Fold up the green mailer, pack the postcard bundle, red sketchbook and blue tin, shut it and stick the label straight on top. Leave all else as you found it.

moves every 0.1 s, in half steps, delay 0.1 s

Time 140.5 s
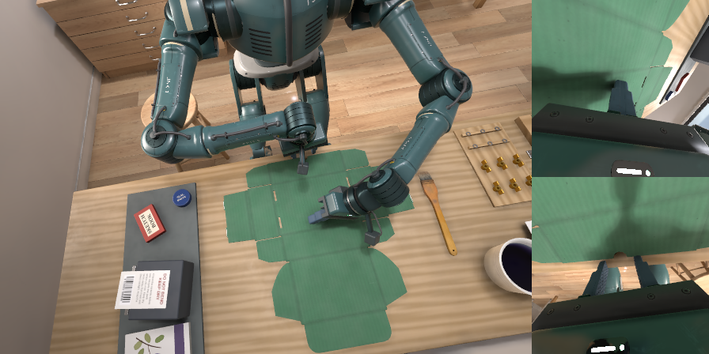C566 R512668339510598515403513479045e432622325 L513667290435575489425434491000e594630356

R501472474483506480491
R498470467484508479500
R497470462487508482482 L505544506
R496474455492508486500
R497478450494510485483
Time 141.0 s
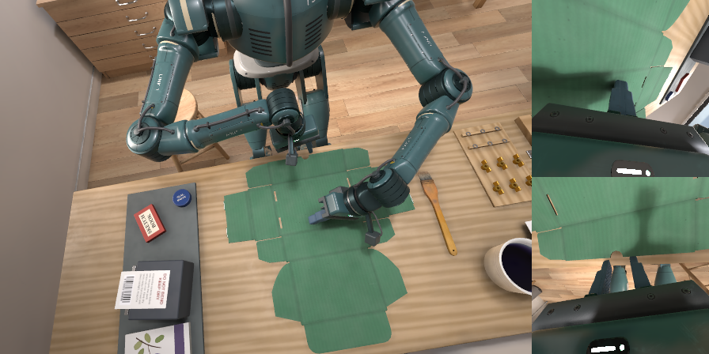C566 R511661336524597503405524482028e424620326 L514667290435576489425434491000e594630356

R496484435488510484500
R497490430482508479485
R496498425479508478500e455504517
R488514421479512478500e456510521
R497524427480512480500
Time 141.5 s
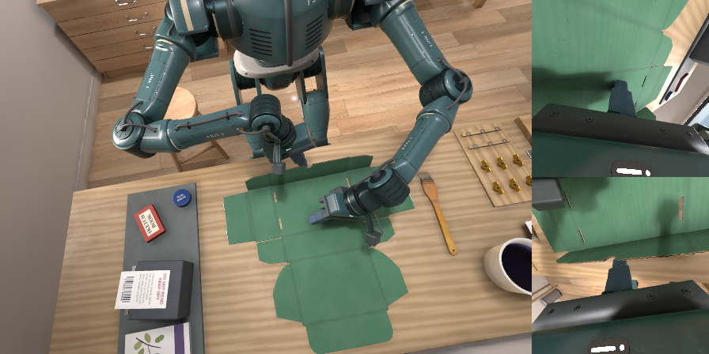C566 R510657323539592491408537485000e415620329 L514667290435575489425434491000e594630356

R506532438481510482500
R505540451483508488500
R504540462487506492500
R502534469492506499500
hold
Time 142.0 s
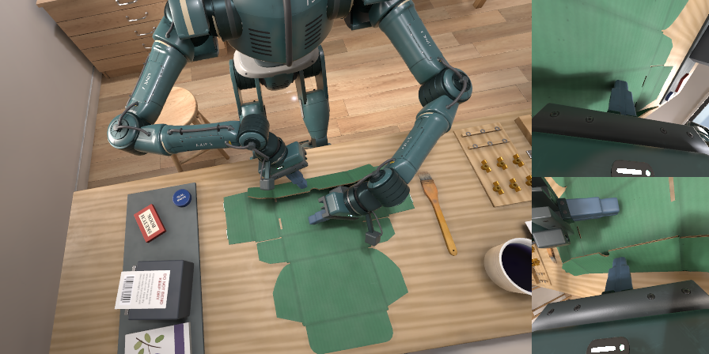C566 R510662311550583475414548485000e409626333 L514667290435575488425434491000e594630356

hold
hold
hold
hold
hold
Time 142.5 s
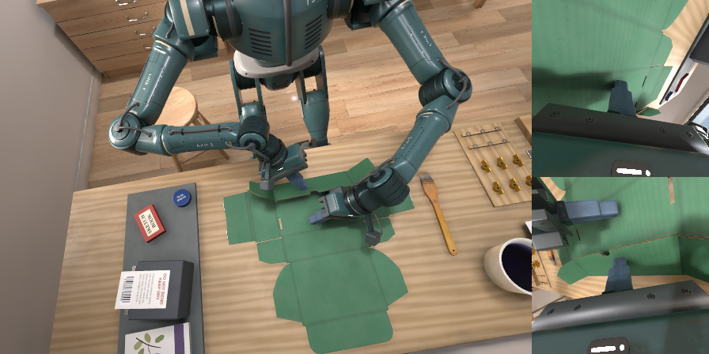C566 R510663311550582474413548485000e409626333 L514667290435575488425434491000e594630356

hold
hold
hold
R496492498505498506500
R492468519513492510500
